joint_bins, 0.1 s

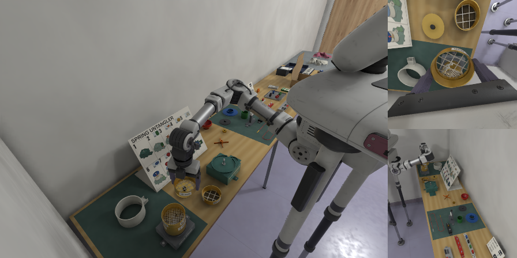R joints -11 109 -90 112 -73 83 -14, 412 422 200, 0 0 -100, -71 -71 0, 90. Torso joints 642. Base. Camera -60 595 814, 74 -35 -57, -45 -89 -4

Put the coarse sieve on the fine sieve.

118 128 126 119 128 129 129 187 128 128 128 128
